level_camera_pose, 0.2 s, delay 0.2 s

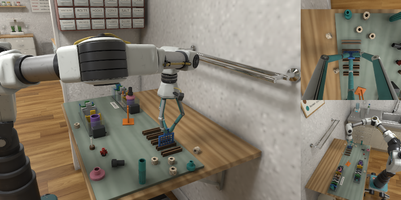R 70 451 800, 0 100 0, -100 0 6, 12, tips 0 -12 200, 11 6 200, -11 6 200. Base. Camera 1332, 0 38 93, 100 0 0
R518613450500600500400500506012t500500500i500500500m500500500 B500500500

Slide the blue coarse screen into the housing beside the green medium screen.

R518615450500600500400500506000t500502500i493495499m501500500
